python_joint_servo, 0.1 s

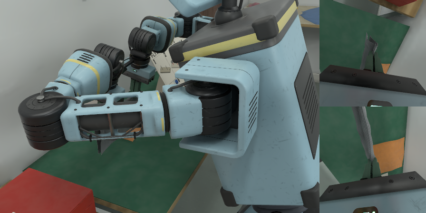R joints 111 26 -86 117 78 -95 -1, 432 -67 212, 24 -2 -97, 97 2 24, 2. L joints 108 36 -83 122 -103 94 -5, 436 120 212, 24 0 -97, 97 0 24, 2. Torso joints 455. Base. Camera -164 852 721, 42 -78 -46, -89 -46 -4
right.servo_j([1.934, 0.452, -1.506, 2.047, 1.361, -1.650, -0.010])
right.gripper.move(0.002)
left.servo_j([1.888, 0.624, -1.454, 2.122, -1.793, 1.648, -0.091])
left.gripper.move(0.002)
torso.move(0.455)
base.move(0.000, 0.000, 0.000)

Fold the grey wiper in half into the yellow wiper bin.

right.servo_j([1.941, 0.464, -1.500, 2.095, 1.365, -1.665, 0.025])
right.gripper.move(0.003)
left.servo_j([1.893, 0.620, -1.447, 2.162, -1.788, 1.661, -0.048])
left.gripper.move(0.003)
